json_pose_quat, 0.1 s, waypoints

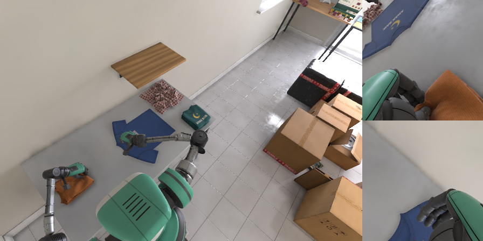R 515 -226 127, 16 3 -99, 98 10 17, 31, tips 15 24 124, 21 69 125, 4 70 125, -13 71 121, -28 73 110. L 572 75 17, 1 5 -100, 4 100 5, 0, tips 16 -45 121, 19 -60 125, 4 -57 125, -13 -53 122, -28 -54 110. Base. Camera -55 48 1225, 33 -50 -80, -73 -67 11
{"right": {"position": [0.515, -0.226, 0.127], "rotation": [0.053, 0.668, 0.739, 0.065], "gripper": 0.031, "thumb": [0.015, 0.024, 0.124], "index": [0.021, 0.069, 0.125], "middle": [0.004, 0.070, 0.125], "ring": [-0.013, 0.071, 0.121], "little": [-0.028, 0.073, 0.110]}, "left": {"position": [0.572, 0.075, 0.017], "rotation": [0.006, 0.018, 1.000, 0.025], "gripper": 0.000, "thumb": [0.016, -0.045, 0.121], "index": [0.019, -0.060, 0.125], "middle": [0.004, -0.057, 0.125], "ring": [-0.013, -0.053, 0.122], "little": [-0.028, -0.054, 0.110]}, "base": [0.000, 0.000, 0.000]}

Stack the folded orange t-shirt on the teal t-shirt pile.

{"right": {"position": [0.515, -0.225, 0.127], "gripper": 0.030, "thumb": [0.015, 0.023, 0.124], "index": [0.021, 0.070, 0.125]}, "left": {"position": [0.572, 0.076, 0.012], "rotation": [0.004, 0.018, 0.999, 0.027], "thumb": [0.019, -0.067, 0.109], "index": [0.019, -0.040, 0.117], "middle": [0.005, -0.048, 0.121]}}
